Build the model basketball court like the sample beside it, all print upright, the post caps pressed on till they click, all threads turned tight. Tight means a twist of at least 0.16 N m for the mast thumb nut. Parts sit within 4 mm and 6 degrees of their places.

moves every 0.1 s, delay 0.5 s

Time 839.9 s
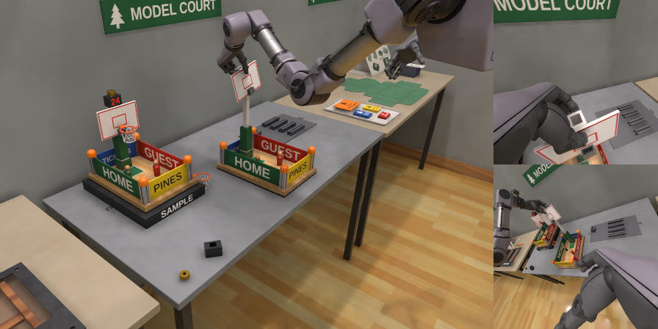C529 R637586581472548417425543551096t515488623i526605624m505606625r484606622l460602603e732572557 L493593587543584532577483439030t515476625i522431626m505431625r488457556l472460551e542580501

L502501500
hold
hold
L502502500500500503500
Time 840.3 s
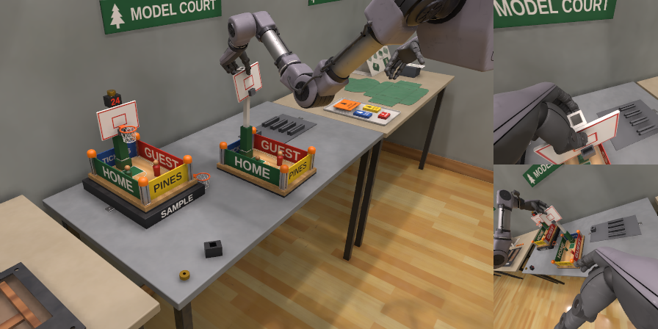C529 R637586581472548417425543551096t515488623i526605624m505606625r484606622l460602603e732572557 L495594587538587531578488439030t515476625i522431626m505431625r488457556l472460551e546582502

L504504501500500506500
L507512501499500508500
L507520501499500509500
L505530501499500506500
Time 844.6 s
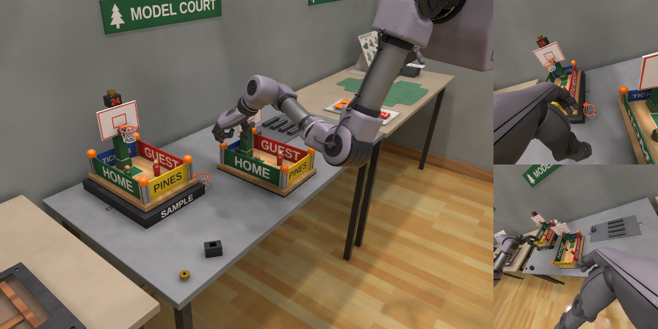C529 R637586581472548417425543551096t515488623i526605624m505606625r484606622l460602603e732572557 L488633524508598518597497477062t515492624i524414625m505414625r489460566l473462559e557598445

L491523451495491501500
L491523452496491501500
L491523451496490501500
L490524450496490501500
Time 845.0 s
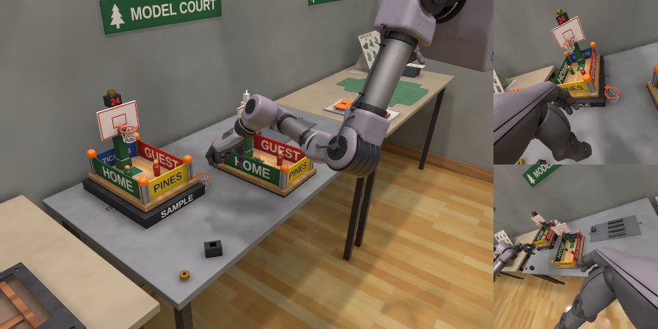C529 R637586581472548417425543551096t515488623i526605624m505606625r484606622l460602603e732572557 L484644503504599514600497491062t515492624i524414625m505414625r489460566l473462559e555592427

L491524452496491500500
L491525454496491500500
L492525459497492501500
L496523474498495501500
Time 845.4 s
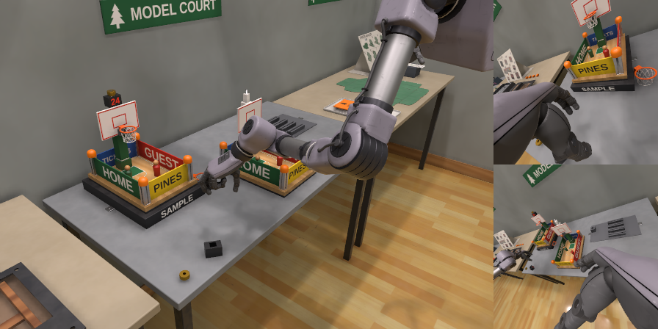C529 R637586581472548417425543551096t515488623i526605624m505606625r484606622l460602603e732572557 L481654482502600508600498505062t515492624i524414625m505414625r489460566l473462559e554586416

L499520489
L500512499499499500500
hold
hold
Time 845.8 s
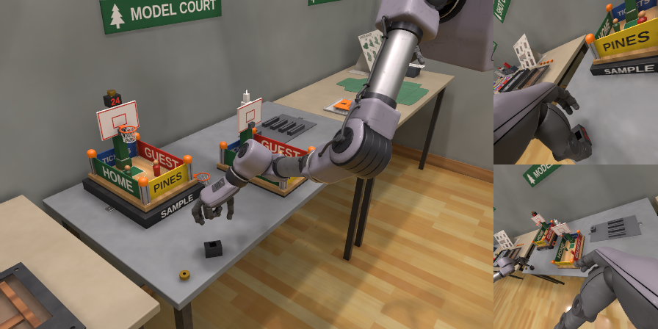C529 R637586581472548417425543551096t515488623i526605624m505606625r484606622l460602603e732572557 L477664461501600502598499519062t515492624i524414625m505414625r489460566l473462559e553582410

hold
hold
L500505500
L499511500
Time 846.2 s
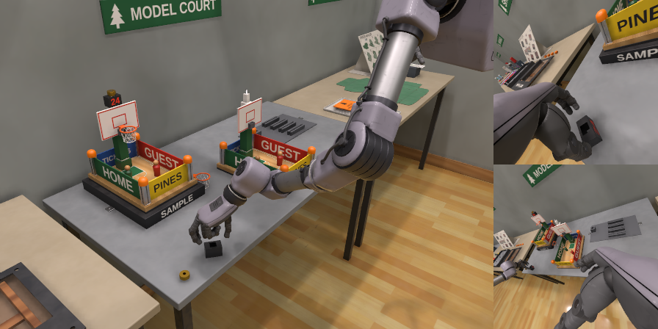C529 R637586581472548417425543551096t515488623i526605624m505606625r484606622l460602603e732572557 L476672454500600500597500524062t515492624i524414625m505414625r489460566l473462559e555584413

L500517501500501500500
L500519501t500497500i500502500m500502500
L500518500t500496500i500505500m500505500
L499513500t500494500i500502500m500502500
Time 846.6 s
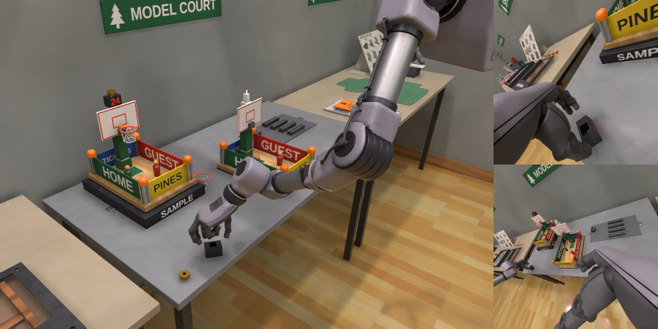C529 R637586581472548417425543551096t515488623i526605624m505606625r484606622l460602603e732572557 L476672454500600500597500524062t515492624i524414625m505414625r489460566l473462559e555584413

L500507500t500499500i500501500
Li500501500m500501500
L500500499t500496500i500503500m500503500
Lt500499500i500501500m500501500
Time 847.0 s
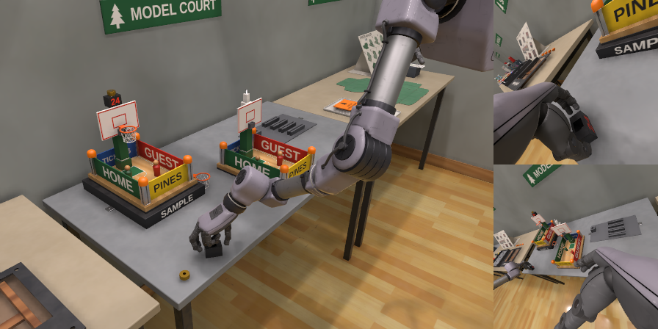C529 R637586581472548417425543551096t515488623i526605624m505606625r484606622l460602603e732572557 L476679454500600500597500523060t515491624i524415625m505415625r489460566l473462559e556588418

Lt500496500i500504500m500503500
Lt500496500i500505500m500505500
hold
Lt500496500i500505500m500505500
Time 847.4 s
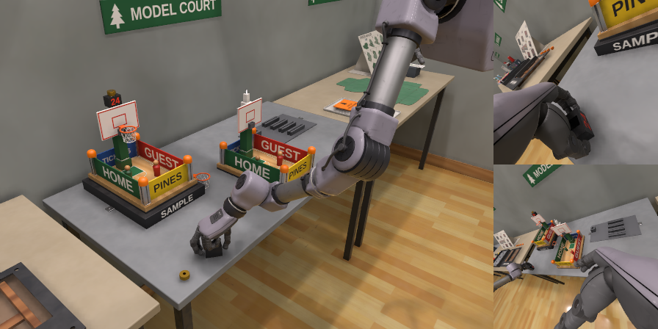C529 R637586581472548417425543551096t515488623i526605624m505606625r484606622l460602603e732572557 L476682454500600500597500523055t515488624i524418625m505418625r489460566l473462559e557590421

Lt500499500i500501500m500501500
Lt501495499i500502499m500502499r500500499
Lt501490498i500504499m500503499r500500497l500500497
Lt501488498i500505499m500505499
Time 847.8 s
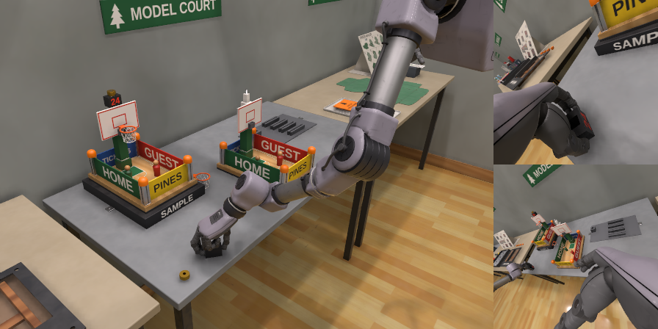C529 R637586581472548417425543551096t515488623i526605624m505606625r484606622l460602603e732572557 L476682454500600500597500523047t515484624i523422625m505422625r489460566l473462559e557590421

Lr500500497
Lt500489499i500506500m500506499r500500497l500500498
Ll500500498
Lr500500497l500500498
L500499500
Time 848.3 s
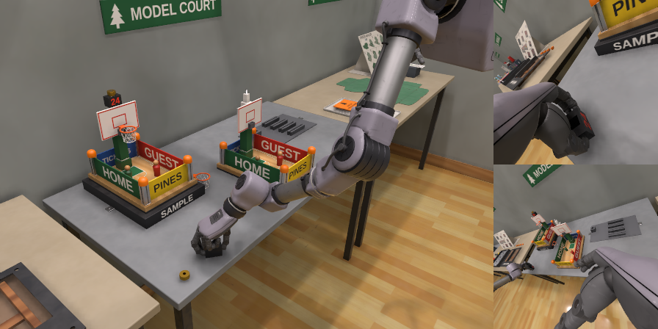C529 R637586581472548417425543551096t515488623i526605624m505606625r484606622l460602603e732572557 L476682454500600500597500523044t515482624i523423625m505423625r489460564l473462558e557590421

L500492500r500499497l500499498
L500483501
L501474506500503501500
L503468514501508501500t502488498r500499498l500499498
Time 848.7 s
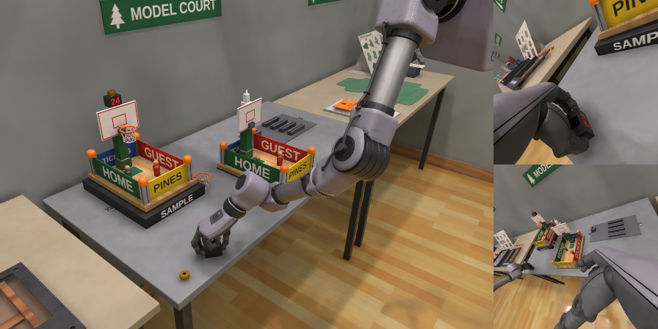C529 R637586581472548417425543551096t515488623i526605624m505606625r484606622l460602603e732572557 L476682454500600500597500523044t514482624i523424625m505424625r489460561l473462555e557590421

L505470523501513502500
L506475531500517502500
L508478536500519502500
L507479536501519502500
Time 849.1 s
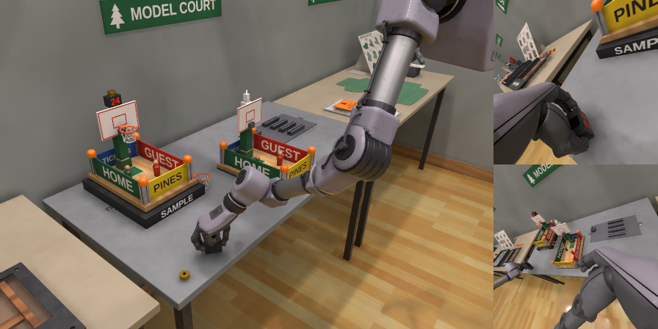C529 R637586581472548417425543551096t515488623i526605624m505606625r484606622l460602603e732572557 L476677454500600500597500523044t514482624i523424626m505424625r488459558l473461553e556588418

L507479535501519503500
L507479535501519503500
L508479536501519502500
L507479535501519502500
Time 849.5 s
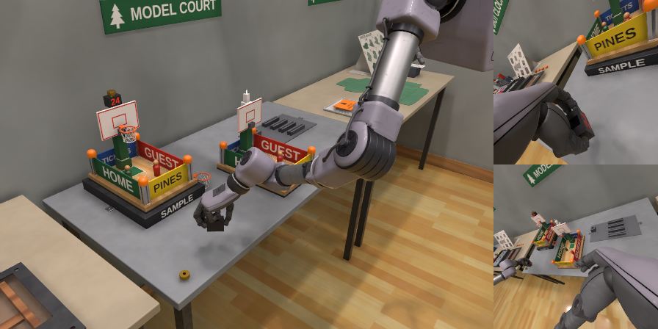C529 R637586581472548417425543551096t515488623i526605624m505606625r484606622l460602603e732572557 L478665465497600500600503503044t515482624i523424626m505424625r488458556l472460551e555584411

L507478536501519503500
L507478535501519502500
L508479535501519502500t500489498r500499500l500499500
L507479535501519502500
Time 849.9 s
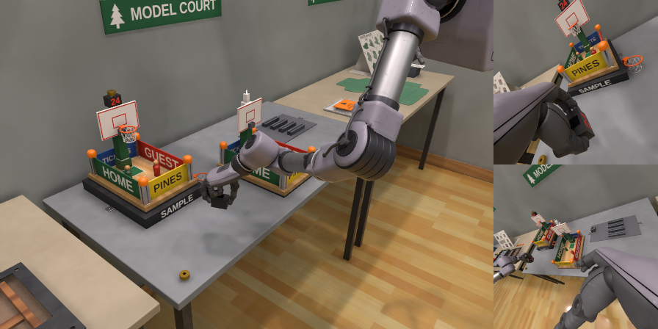C529 R637586581472548417425543551096t515488623i526605624m505606625r484606622l460602603e732572557 L480656480493600503597507475044t515482624i523424626m505424625r488458556l472460551e555583411

L507479535501519502500
L507478535501519503500
L507478534501519503500
L507478535501520502500
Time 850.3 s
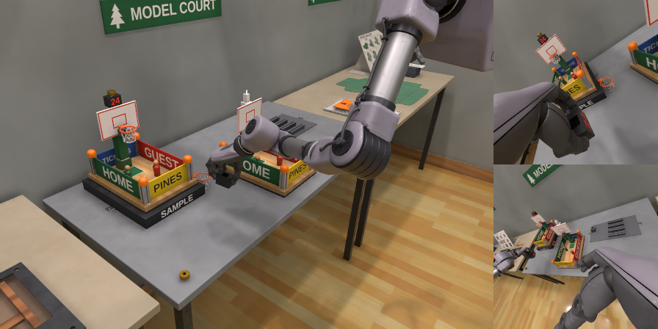C529 R637586581472548417425543551096t515488623i526605624m505606625r484606622l460602603e732572557 L483647495491599506586510449044t515482624i523424626m505424625r488458556l472460551e554584414

L506479535500519502500
L507478535500519503500
L508478535501519503500
L507478535501519502500
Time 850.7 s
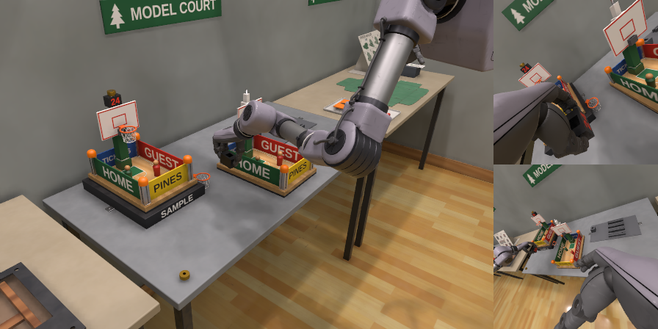C529 R637586581472548417425543551096t515488623i526605624m505606625r484606622l460602603e732572557 L486638511489599509568514428044t514482624i523424626m505423625r488457556l472460551e551586419

L506478536501519502500
L506478536501519502500
L507479535501519502500
L507478534500519503500
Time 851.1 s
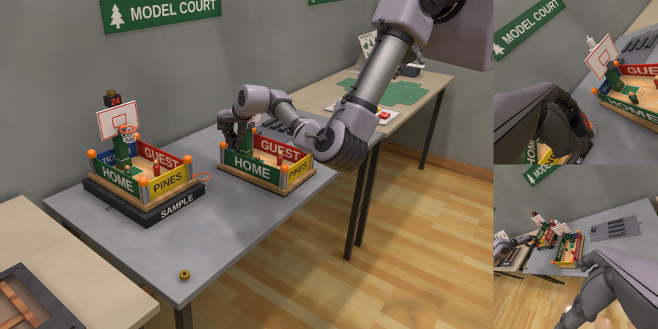C529 R637586581472548417425543551096t515488623i526605624m505606625r484606622l460602603e732572557 L489629526488598513544517412044t514482624i523424626m505423625r488457556l472460551e547589427

L507478535500519503500
L507479535501519502500
L506479535501519502500
L506478535501519502500
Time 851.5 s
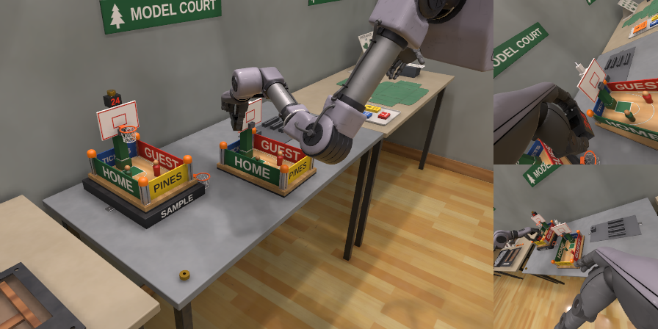C529 R637586581472548417425543551096t515488623i526605624m505606625r484606622l460602603e732572557 L491620541489598517518519403044t514482624i523424626m505423625r488457556l472460551e543591440

L507479535500519502500
L507478536500519503500
L507478535501519503500
L507479534501519502500
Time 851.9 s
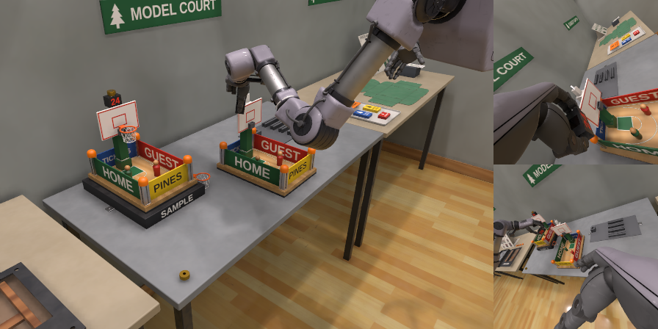C529 R637586581472548417425543551096t515488623i526605624m505606625r484606622l460602603e732572557 L494611556491597520489519403044t514482624i523424626m505423625r488457556l472460551e539591457

L506480534501518502500
L506483532501517502500
L504496521500511502500
L502508510500505501500
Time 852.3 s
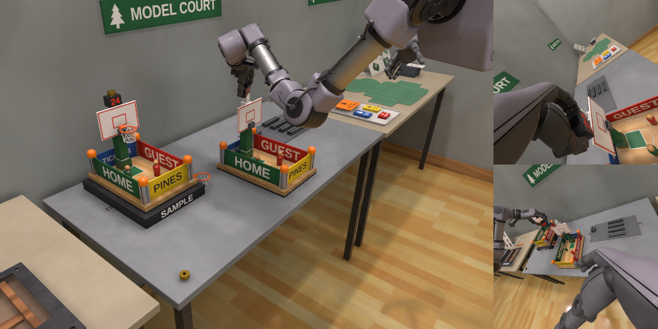C529 R637586581472548417425543551096t515488623i526605624m505606625r484606622l460602603e732572557 L497602571493597523462519409044t514482624i523424626m505423625r488457556l472460551e537587478

L501510502
hold
hold
hold
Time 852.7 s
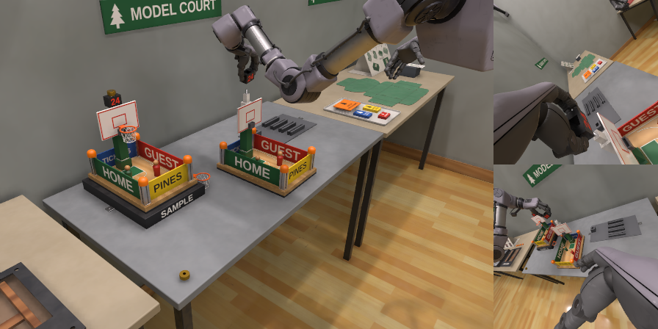C529 R637586581472548417425543551096t515488623i526605624m505606625r484606622l460602603e732572557 L499594585497597526439519423044t514482624i523424626m505423625r488457556l472460551e535578497

hold
L499508500
L498516500499500499500
L498519500t502489499
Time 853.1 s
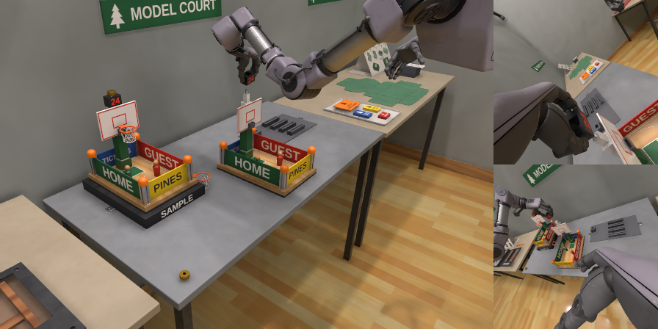C529 R637586581472548417425543551096t515488623i526605624m505606625r484606622l460602603e732572557 L500597586497597526438518424044t514482624i523424626m505423625r488457556l472460551e536576500

L497517500499500499500
L498515498
L500511497
L500509498
L500506499
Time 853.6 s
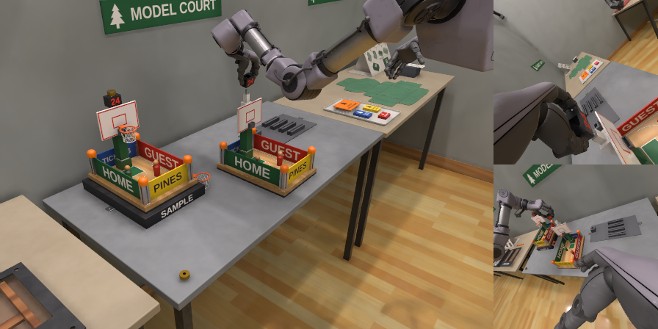C529 R637586581472548417425543551096t515488623i526605624m505606625r484606622l460602603e732572557 L499601586497597525438518424044t514482624i523424626m505423625r488457556l472460551e536576500

L500503501
L500502501
L499501503
L499500505
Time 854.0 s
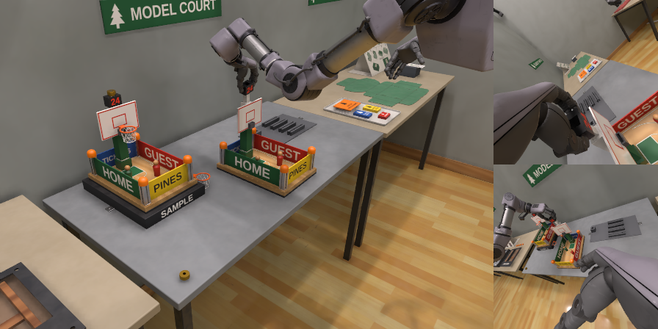C529 R637586581472548417425543551096t515488623i526605624m505606625r484606622l460602603e732572557 L499607585498597524438518424044t515482625i523424626m505424625r488457556l472460551e536577500

L500500505
L500501505
L500502503498500500500
L500501503496500499500
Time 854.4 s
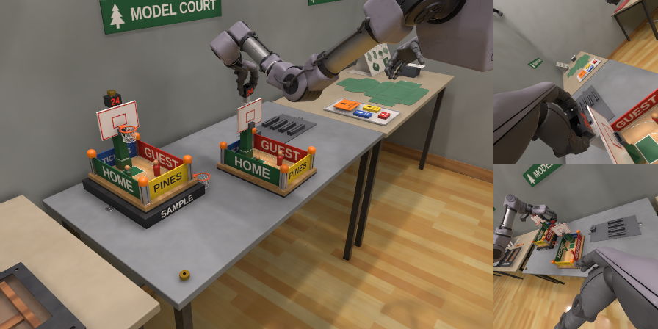C529 R637586581472548417425543551096t515488623i526605624m505606625r484606622l460602603e732572557 L499609585498597524438518424044t515482625i523424626m505424625r488457556l472460551e536577500

L500502503492500499500
L499504502490500499500t500489498i500506499
L500502502493500500500
L500500501497500500500
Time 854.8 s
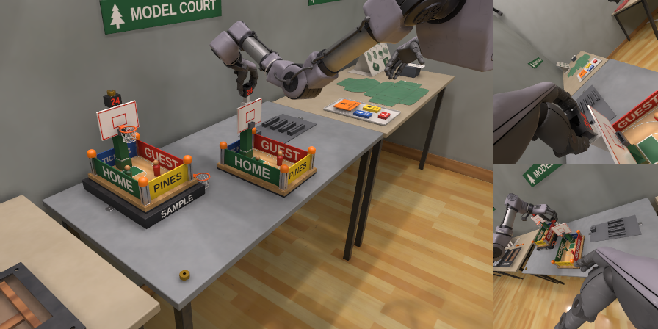C529 R637586581472548417425543551096t515488623i526605624m505606625r484606622l460602603e732572557 L498609587498597524438518423044t515482625i523424626m505424625r488457556l472460551e536576502

hold
hold
L500502500498500500500
L500504500495500500500
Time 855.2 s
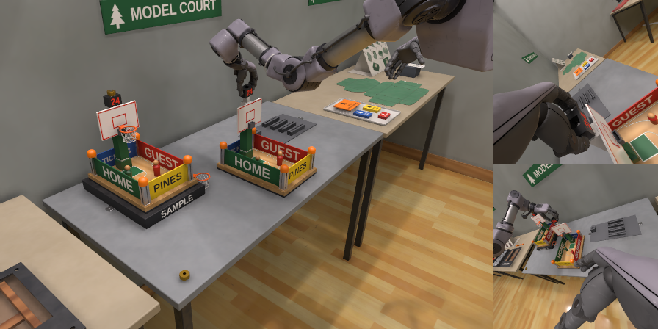C529 R637586581472548417425543551096t515488623i526605624m505606625r484606622l460602603e732572557 L498610588500599514438511422044t515482625i523424626m505424625r488457556l472460551e536571507

L499509502492500499500
L499513502491500499500
L500512502493500500500
L501510500
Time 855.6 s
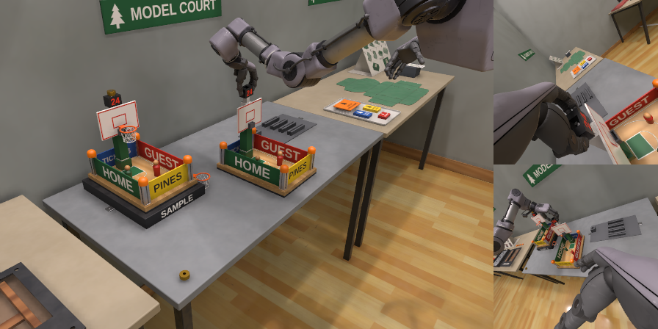C529 R637586581472548417425543551096t515488623i526605624m505606625r484606622l460602603e732572557 L498610588500599512438509422044t515482624i523424625m505424625r488457556l472460551e536570508

L500506500
hold
hold
hold
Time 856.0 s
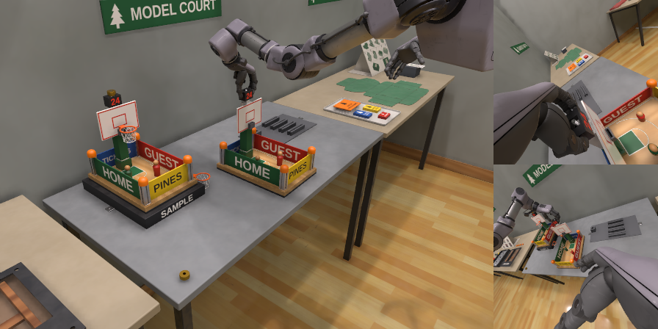C529 R637586581472548417425543551096t515488623i526605624m505606625r484606622l460602603e732572557 L498614588501600502438502421044t515482624i523424625m505424625r488457556l472460551e536565514

L500500499t500491499i500504499m500504499
L500499500t500497500i500501500m500501500
Lt500501500i500499500m500499500
hold
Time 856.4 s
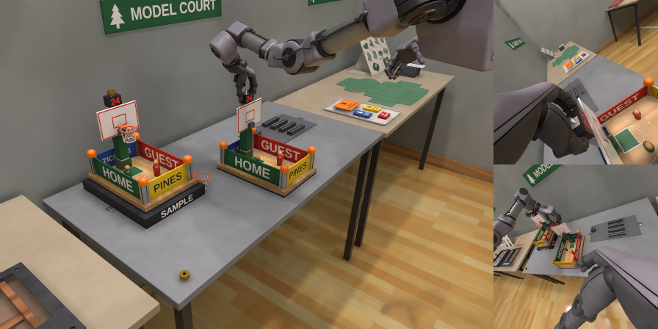C529 R637586581472548417425543551096t515488623i526605624m505606625r484606622l460602603e732572557 L498617588501600499438500421044t515482624i523424625m505424625r488457556l472460551e536563515

Lt500501500i500499500m500499500
L500498500t500501500i500499500m500499500
L500491500t500503500i500497500m500497500
L500481499t500506500i501494500m500494500r500501503l500501502
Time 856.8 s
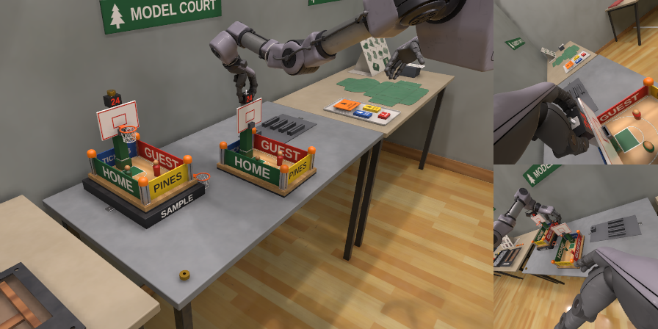C529 R637586581472548417425543551096t515488623i526605624m505606625r484606622l460602603e732572557 L498617588501600499438500421045t514483624i523423625m505423625r488457556l472460551e536563515

L500466498500499499500t500506500i501494500m500494500r500502506l501502505
L498456495500497499500t501497500i500503500m500503500r500503510l501503508
L494463482500491500500t501494500m500505500
L491482468500485500500i500505500
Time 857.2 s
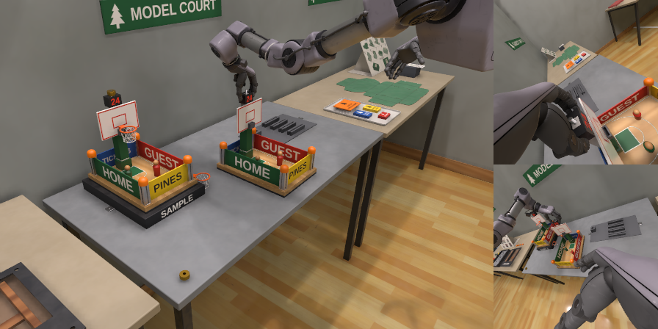C529 R637586581472548417425543551096t515488623i526605624m505606625r484606622l460602603e732572557 L498616588501600499438500421048t514485625i523422625m505422625r488457556l472460551e536563515

L490502458499482499500t500495500i500505500m500505500
L489514458499481499500i500502500m500502500r500499500
L488519457500480500500t500501500
L489520457500480500500t500500499i500501500m500501500
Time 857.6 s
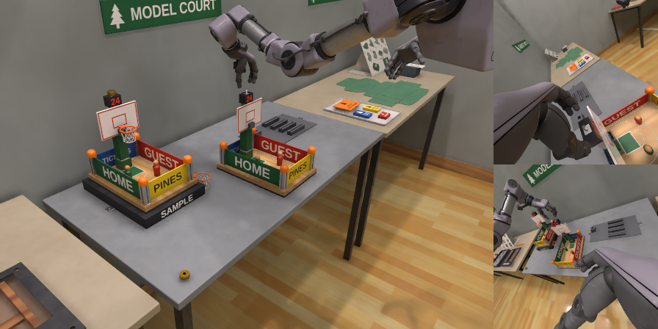C529 R637586581472548417425543551096t515488623i526605624m505606625r484606622l460602603e732572557 L498601587501600500441500419054t515488625i524419625m505419625r489460564l473462557e536564514

L489520458500480500500t500495499i500504499m500503499r500500499
L488520458500480500500t500499500i500501500m500501500r500501500
L488519458500481500500t500498500i500501500m500501500
L488519458500480500500t500502500i500499500m500499500r500500501
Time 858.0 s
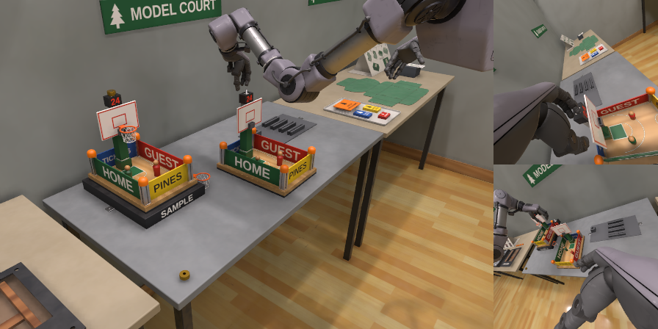C529 R637586581472548417425543551096t515488623i526605624m505606625r484606622l460602603e732572557 L493602570501600499465500406043t515482625i523424625m505424625r489460566l473463559e534577497

L489519459500480500500t500501500
L489519457500480500500
L488519458500481500500
L488519458500480500500
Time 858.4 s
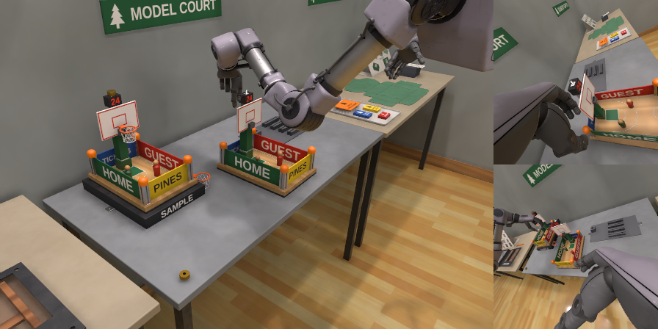C529 R637586581472548417425543551096t515488623i526605624m505606625r484606622l460602603e732572557 L489610552501600500494500400039t515480624i523426625m505426625r489460566l473463559e533586472

L488519458500480500500
L488519457500480500500
L488519458499480500500
L489519458499480500500
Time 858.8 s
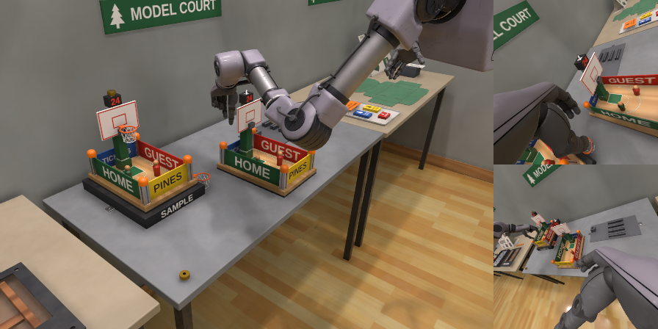C529 R637586581472548417425543551096t515488623i526605624m505606625r484606622l460602603e732572557 L484618534501600500523500403041t515481624i523426625m505425625r489460566l473463559e533586447

L489519458500480500500
L489519458500480500500
L488519457500480500500
L488519459500480501500
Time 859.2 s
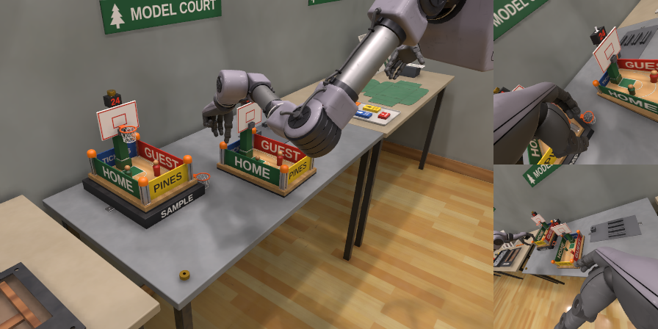C529 R637586581472548417425543551096t515488623i526605624m505606625r484606622l460602603e732572557 L480626516501600500550500413041t515481624i523426625m505425625r489460566l473463559e532578426

L488519458500480501500
L489519458500480500500
L489519457499480500500
L488519458499479500500
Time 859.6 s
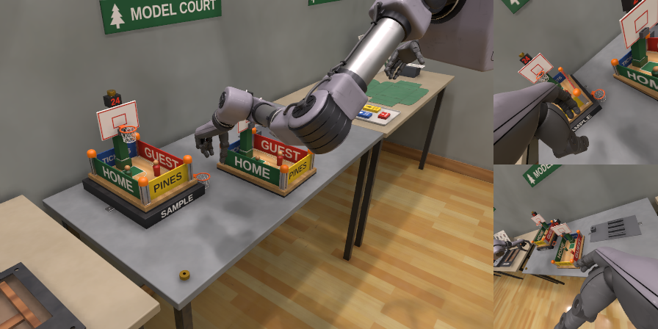C529 R637586581472548417425543551096t515488623i526605624m505606625r484606622l460602603e732572557 L475634498501600500573499431041t515481624i523426625m505425625r489460566l473463559e532569413

L489519458500480500500
L489519458500480500500
L489519457500480501500
L489519458500480501500
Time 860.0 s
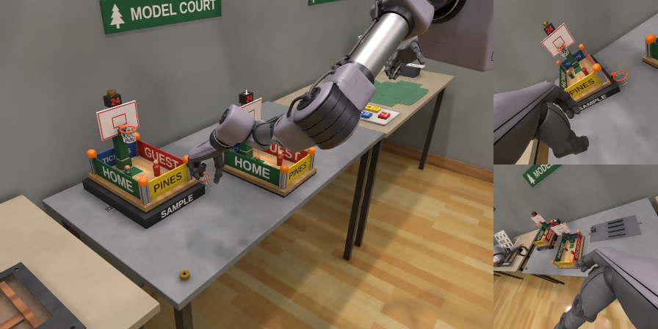C529 R637586581472548417425543551096t515488623i526605624m505606625r484606622l460602603e732572557 L470642480500600500589500455041t515481624i523426625m505425625r489460566l473463559e534563405

L489518459499480500500
L488518458499480500500
L489519459500480500500
L489521460500480501500
